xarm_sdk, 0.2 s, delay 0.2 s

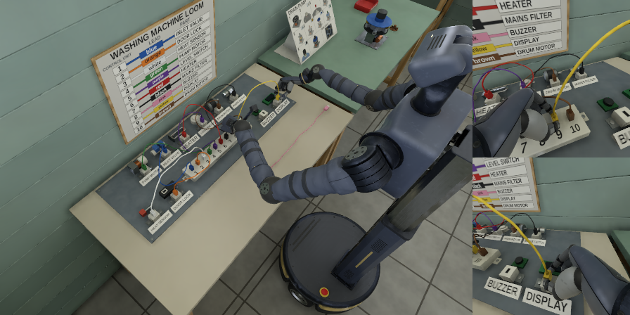R 652 -217 58, 1 66 -75, 100 3 3, 4, tips 16 34 124, 16 60 125, 7 45 63, -10 43 56, -22 42 51. L 667 81 62, 7 -49 -87, -100 -9 -3, 3, tips 16 -34 124, 16 -61 126, 7 -45 63, -10 -43 56, -22 -42 51. Base. Camera 6 826 1194, 38 -44 -81, -73 -69 3
right.set_servo_cartesian([652.5, -217.3, 57.8, 177.4, -41.2, 93.4])
right.set_gripper_position(34)
right.move_thumb(15.9, 33.7, 123.6)
right.move_index(15.6, 60.2, 124.9)
right.move_middle(6.6, 44.9, 62.8)
right.move_ring(-10.2, 43.2, 55.7)
right.move_little(-22.2, 42.3, 50.9)
left.set_servo_cartesian([666.7, 81.3, 61.5, -177.7, -29.6, -86.0])
left.set_gripper_position(31)
left.move_thumb(16.2, -34.4, 124.1)
left.move_index(15.9, -60.8, 125.7)
left.move_middle(6.5, -44.9, 62.6)
left.move_ring(-10.0, -43.0, 55.8)
left.move_little(-21.8, -41.7, 50.8)
base.move(0.0, 0.0, 0.0)

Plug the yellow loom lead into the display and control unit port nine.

right.set_servo_cartesian([652.1, -218.0, 51.6, 178.1, -40.9, 92.9])
right.set_gripper_position(0)
right.move_thumb(18.1, 59.4, 112.8)
right.move_index(20.7, 34.2, 112.7)
right.move_middle(6.6, 45.0, 62.9)
right.move_ring(-10.6, 42.6, 56.0)
right.move_little(-21.8, 42.3, 51.1)
left.set_servo_cartesian([666.0, 82.6, 54.9, -178.4, -29.1, -85.7])
left.set_gripper_position(0)
left.move_thumb(18.7, -61.8, 112.3)
left.move_index(21.0, -31.6, 112.8)
left.move_middle(6.5, -45.0, 62.6)
left.move_ring(-10.2, -43.3, 55.6)
left.move_little(-21.2, -41.1, 50.9)
